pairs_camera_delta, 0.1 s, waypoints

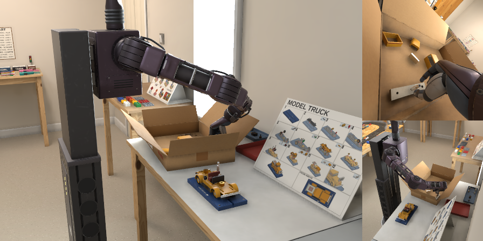R 151 90 1520, 1 96 28, -89 -12 44, 12, tips 12 22 105, 13 57 105, 6 36 63, -8 34 55, -18 33 50. Base. Camera 575, -1 -96 -28

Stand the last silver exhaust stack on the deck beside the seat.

position x=+0 y=+22 z=+6 rotation rx=-0.2 ry=+0.0 rz=-0.2 grip=-1 thumb thumb_x=+0 thumb_y=+0 thumb_z=+0 index index_x=+0 index_y=+0 index_z=+0 middle middle_x=+0 middle_y=+0 middle_z=-1 ring ring_x=+0 ring_y=+0 ring_z=-1 little little_x=+1 little_y=+0 little_z=+0 | base forward=+0 left=+0 turn_left=+0.0
